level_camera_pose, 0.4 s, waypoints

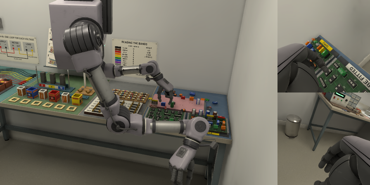R 196 734 771, 9 98 -19, -77 -5 -64, 26, tips 15 26 124, 22 67 125, 5 67 125, -11 40 66, -27 38 59. L 183 725 1444, 0 100 -1, -91 0 41, 28, tips 15 -17 125, 23 -76 126, 5 -44 74, -11 -40 66, -27 -37 59. Base. Camera 844, 1 42 91, 100 -3 0
R549683443509598481423495436026t500500500i500500500m500500500r500500500l500500500 L546681611500600499409500541028t500500500i500500500m500500500r500500500l500500500 B500500500

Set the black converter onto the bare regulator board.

Rm500501500 L559694647500600500402500518028i501500500r500500499
